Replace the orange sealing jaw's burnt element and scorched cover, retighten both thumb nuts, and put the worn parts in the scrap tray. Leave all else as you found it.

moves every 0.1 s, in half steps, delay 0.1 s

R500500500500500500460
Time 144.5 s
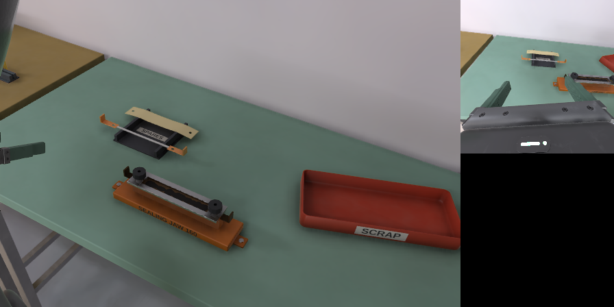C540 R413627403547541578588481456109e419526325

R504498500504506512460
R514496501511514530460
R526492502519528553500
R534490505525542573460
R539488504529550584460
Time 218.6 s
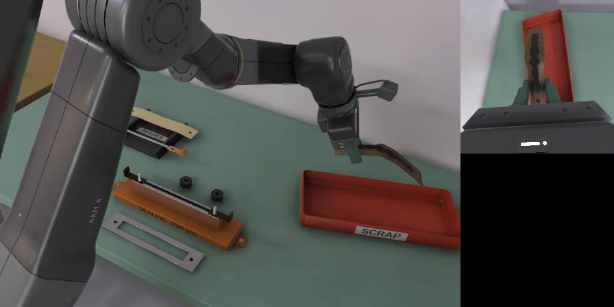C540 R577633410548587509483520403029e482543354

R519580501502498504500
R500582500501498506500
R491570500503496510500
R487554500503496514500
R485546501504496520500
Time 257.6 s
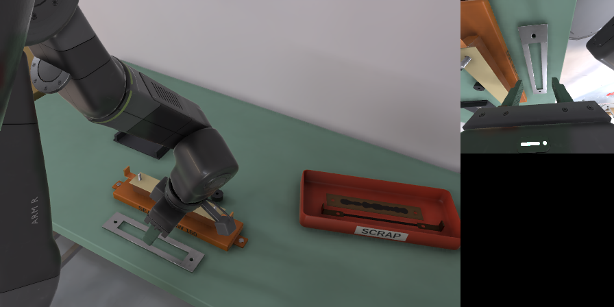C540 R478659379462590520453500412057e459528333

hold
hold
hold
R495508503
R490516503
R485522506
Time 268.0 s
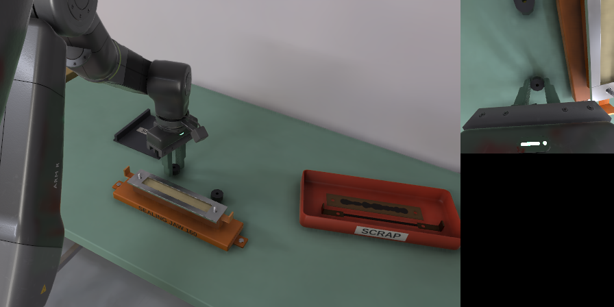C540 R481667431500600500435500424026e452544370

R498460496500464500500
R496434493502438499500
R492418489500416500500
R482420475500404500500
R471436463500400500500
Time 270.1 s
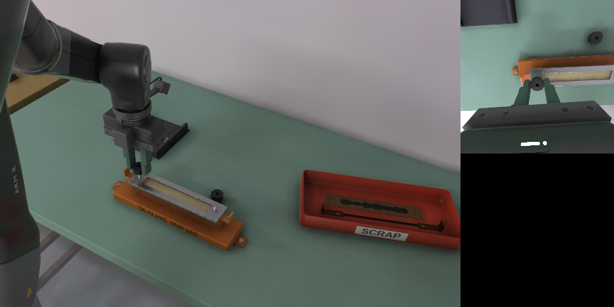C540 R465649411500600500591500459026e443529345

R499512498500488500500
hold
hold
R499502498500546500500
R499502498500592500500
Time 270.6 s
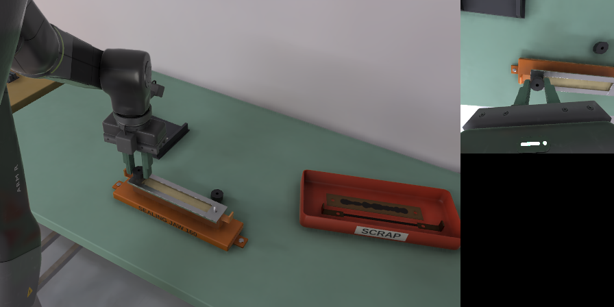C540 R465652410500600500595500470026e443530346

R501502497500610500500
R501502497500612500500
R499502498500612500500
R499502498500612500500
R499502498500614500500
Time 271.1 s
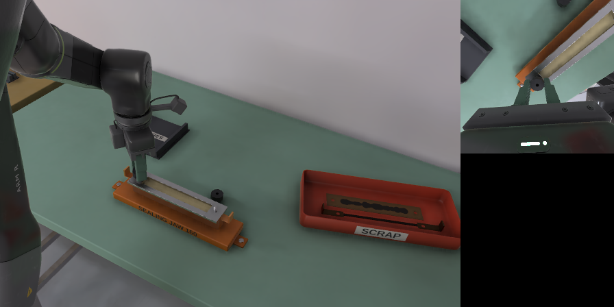C540 R465652410500600500531500405026e443530346

R499502498500614500500
R499502498500612500500
R499502498500612500500
R499502498500612500500
R499502498500612500500
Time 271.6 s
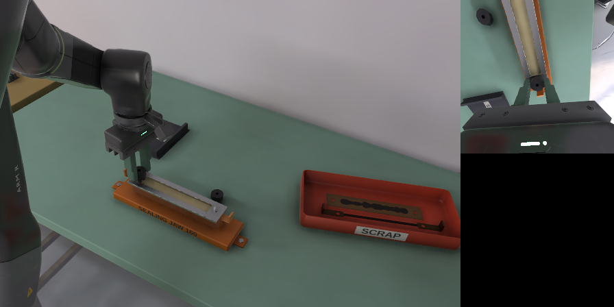C540 R465652410500600500433500425026e443530346

R501502497500614500500
R501502497500614500500
R499502498500612500500
R499502498500612500500
R499502498500612500500
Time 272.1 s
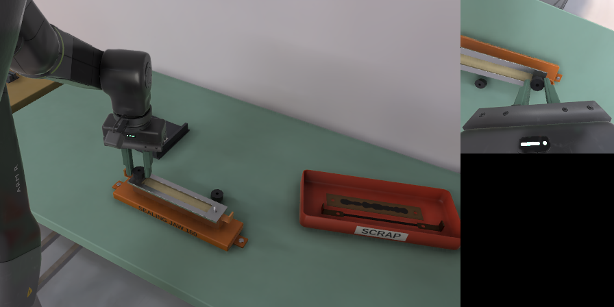C540 R465652410500600500402500520026e443530346

R501502497500612500500
R501502497500614500500
R501502497500614500500
R501502497500612500500
R501502497500612500500
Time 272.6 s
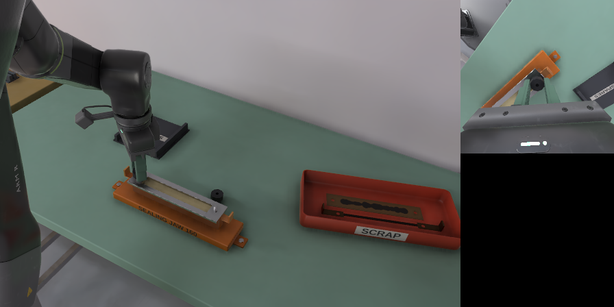C540 R465652410500600500469500595026e443530346

R501502497500612500500
R501502497500612500500
R501502497500614500500
R501502497500614500500
R501502497500612500500
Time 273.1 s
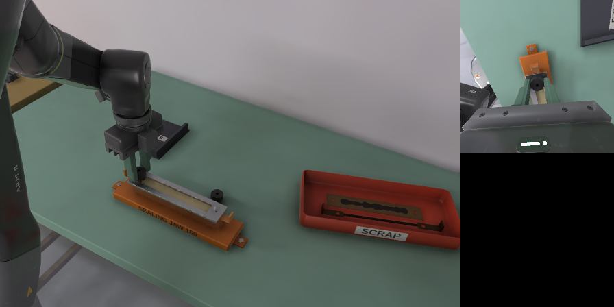C540 R465652410500600500566500575026e443530346

R501502497500604500500
R501502497500566500500
R501502497500526500500
hold
hold
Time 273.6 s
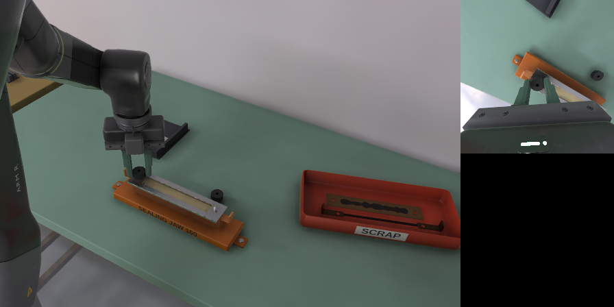C540 R465652410500600500599500514026e443530346

R501502497500500500510
R501502497500500500508
hold
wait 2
R499500498
R499498498500492500500
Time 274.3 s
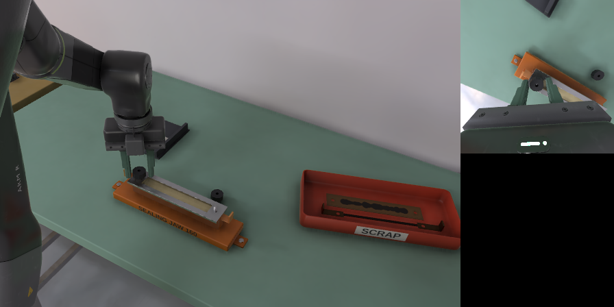C540 R465652410500600500599500513034e443530346

R499496498500454500500
R499496498500416500500
R499496498500398500500
R499498498500394500500
R499498498501392502500
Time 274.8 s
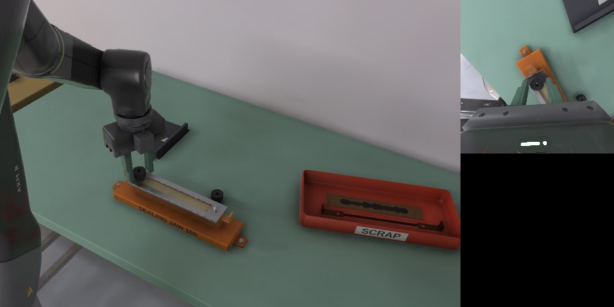C540 R465652410500600500572500569034e443530346

R499498498501392502500
R499498498500394500500
R499500498500394500500
R499500498500392500500
R499500498500392500500
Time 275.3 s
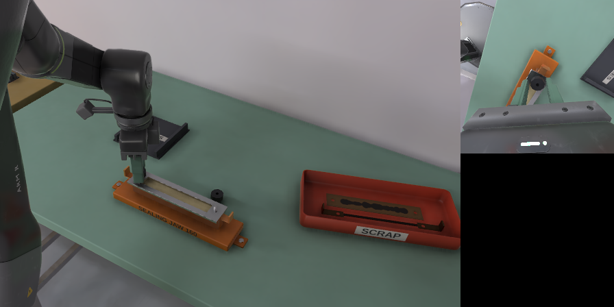C540 R465652410500600500490500599034e443530346

R499498498500394500500
R499498498500394500500
R499498498502392499500
R499500498500392500500
R499500498500394500500
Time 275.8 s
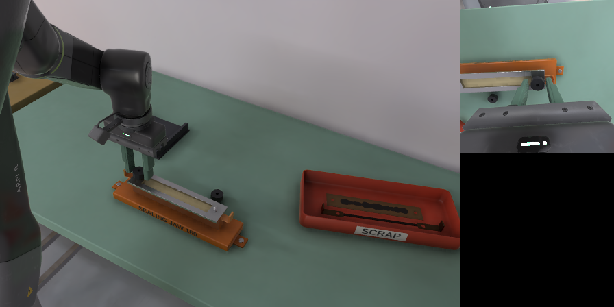C540 R465652410500600500406500535034e443530346

R499500498500394500500
R499498498500392500500
R499498498500392500500
R499500498500394500500
R499500498500394500500
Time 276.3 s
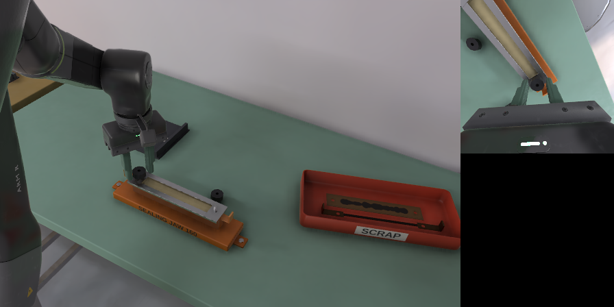C540 R465652410500600500421500439034e443530346

R499498498502394499500
R499498498502392499500
R499498498500392500500
R499500498500394500500
R500500500500394500500
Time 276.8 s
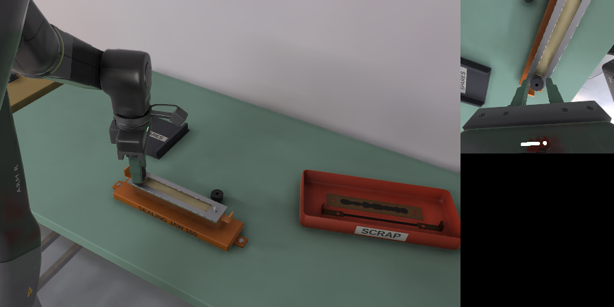C540 R465652410500600500509500400034e443530346

R499498498500392500500
R499498498500392500500
R499498498500400500500
R499500498500438500500
hold
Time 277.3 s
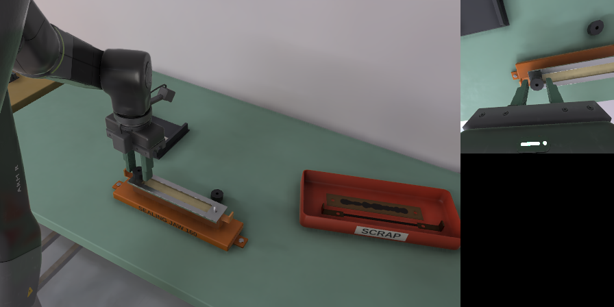C540 R465652410500600500586500449034e443530346

hold
R499498498502500499481
hold
R499498498500500500500
hold
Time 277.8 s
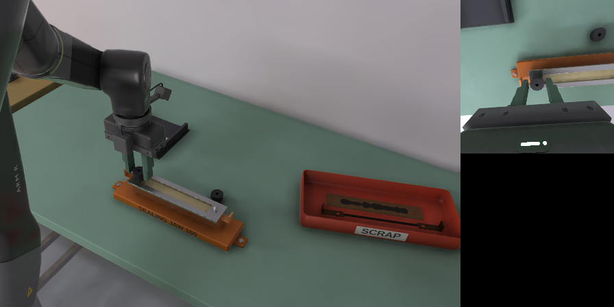C540 R465652410500600500588500453030e443530346

hold
hold
R499500498500508500500
R499500498500544500500
R501502497500584500500
R501502497500604500500
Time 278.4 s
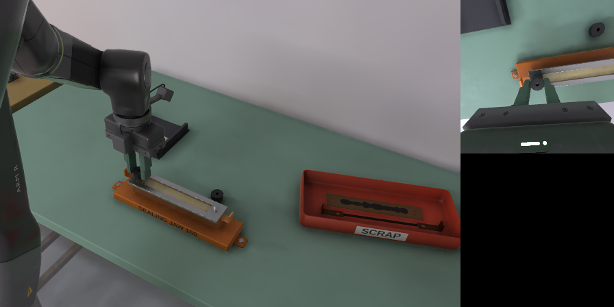C540 R465652410500600500585500447026e443530346

R501504497500608500500
R501504497500608500500
R501504497500608500500
R501504497500606500500
R501504497500606500500
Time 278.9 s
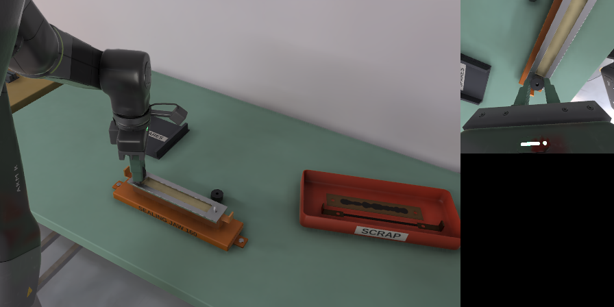C540 R465652410500600500494500400026e443530346

R501504497500608500500
R501504497500608500500
R501504497500608500500
R501504497500608500500
R501504497500608500500
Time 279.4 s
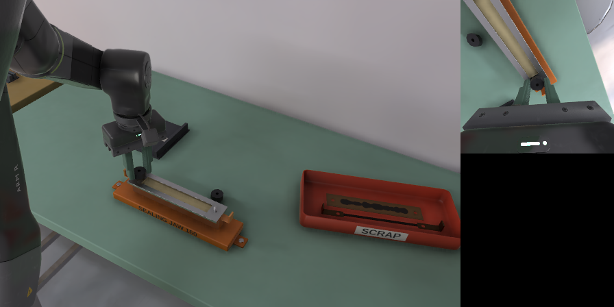C540 R465652411500600500412500452026e443530346

R500504496500608500500
R500504496500608500500
R500504496500606500500
R500504496500606500500
R500504496500608500500
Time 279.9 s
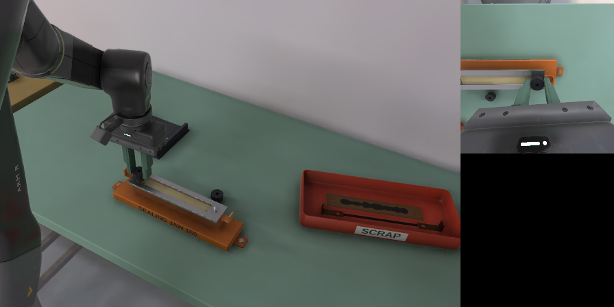C540 R465652411500600500412500548026e443530346

R500504496500608500500
R498504496500608500500
R498504496500608500500
R499504498500608500500
R499504498500608500500
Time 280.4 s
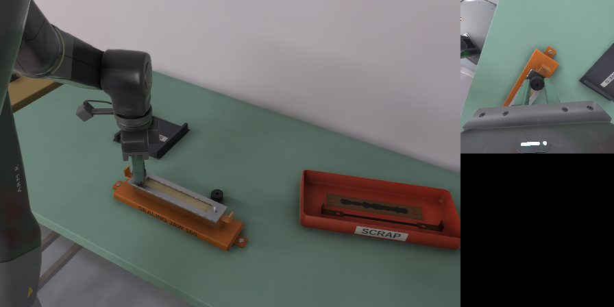C540 R465652410500600500495500600026e443530346

R499504498500606500500
R499504498500606500500
R499504498500608500500
R499504498500608500500
R499504498500600500500
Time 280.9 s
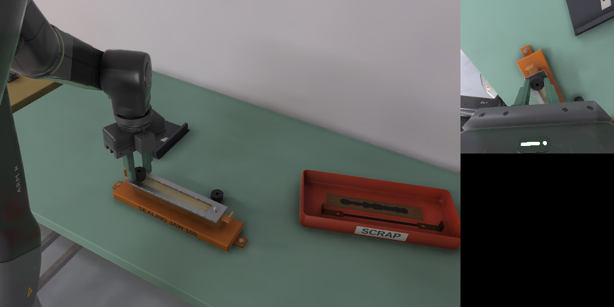C540 R465652410500600500582500558026e443530346

R499504498500562500500
R499504498500522500500
R499504498500504500500
hold
R499504498500500500510
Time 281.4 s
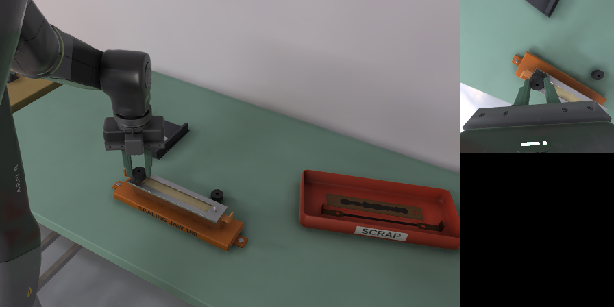C540 R465652410500600500599500513026e443530346

R499504498500500500508
hold
hold
R499498498500492500500
R499496498500454500500
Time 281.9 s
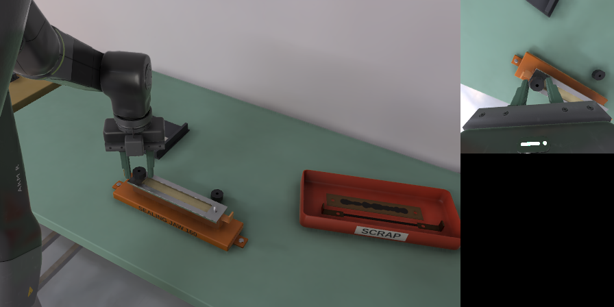C540 R465653410500600500599500513034e443530347

R500496500500414500500
R500496500500396500500
R499498498500394500500
R499498498500394500500
R499498498500392500500
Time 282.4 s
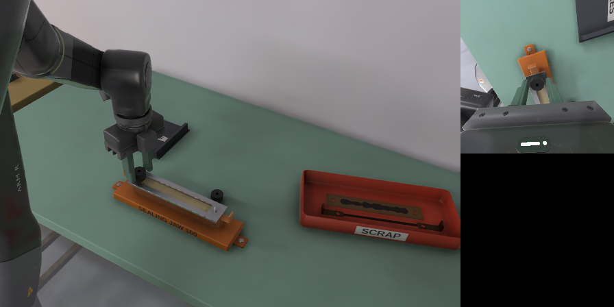C540 R465652410500600500557500582034e443530346

R499498498500392500500
R499500498500394500500
R499500498500394500500
R499500498500392500500
R499498498500392500500
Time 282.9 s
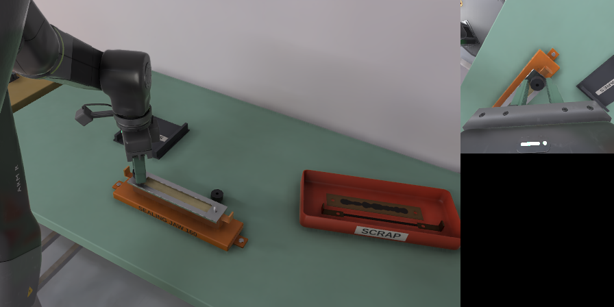C540 R465652410500600500461500592034e443530346

R499498498500394500500
R499498498500394500500
R499500498500392500500
R499500498500392500500
R499500498500394500500
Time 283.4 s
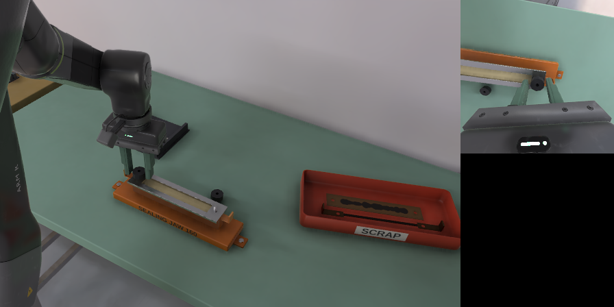C540 R465652410500600500401500515034e443530346

R499498498500394500500
R499498498500392500500
R499498498500392500500
R499500498500394500500
R499500498500394500500
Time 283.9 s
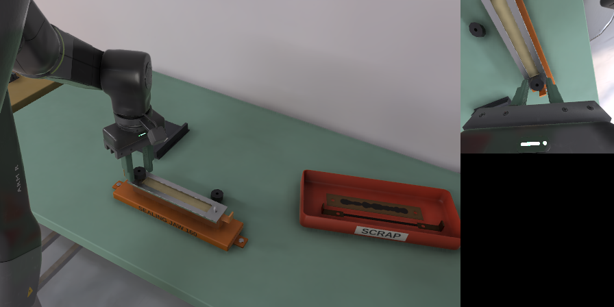C540 R465652410500600500434500424034e443530346

R499498498500392500500
R499498498502392499500
R499498498502394499500
R499498498500394500500
R499500498500392500500
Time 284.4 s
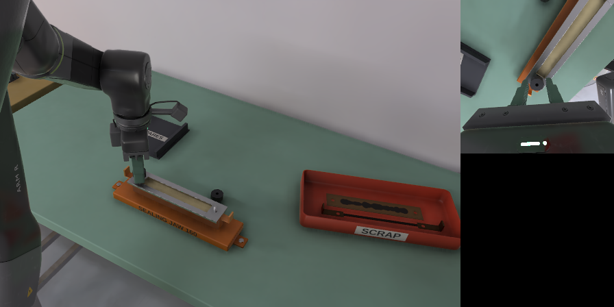C540 R465652410500600500529500404034e443530346

R501500497500392500500
R501498497500400500500
R500498500500438500500
hold
hold
